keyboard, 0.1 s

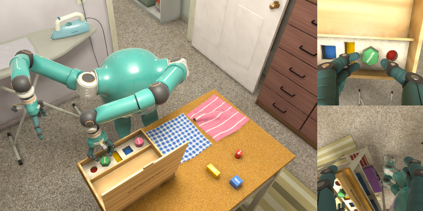R -538 961 754, 4 99 -10, -28 10 95, 126, tips 0 -75 146, 12 74 147, -12 74 147. L -253 1051 646, 11 99 -11, -82 3 -58, 41, tips 0 30 145, 12 -28 147, -12 -28 147. Base. Camera 1136, 0 74 67, 100 0 0

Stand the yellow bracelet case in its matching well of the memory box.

L> d7 w1 z2 thumb 0 1 0 index 0 -1 0 middle 0 -1 0
